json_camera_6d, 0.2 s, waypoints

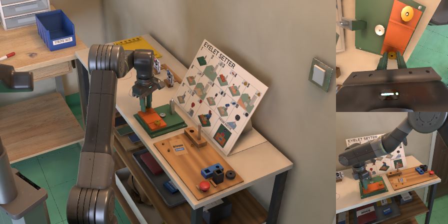R -90 -21 1851, 0 81 59, -62 46 -63, 25. Base. Camera 1136, 0 -81 -59
{"arm": {"position": [-0.090, -0.021, 1.851], "rotation": [0.785, 0.369, -0.497, -0.619, 0.464, -0.634], "gripper": 0.025}, "base": [0.000, 0.000, 0.000]}

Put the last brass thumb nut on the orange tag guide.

{"arm": {"position": [-0.090, -0.019, 1.853], "rotation": [0.785, 0.369, -0.497, -0.619, 0.464, -0.633], "gripper": 0.013}, "base": [0.000, 0.000, 0.000]}
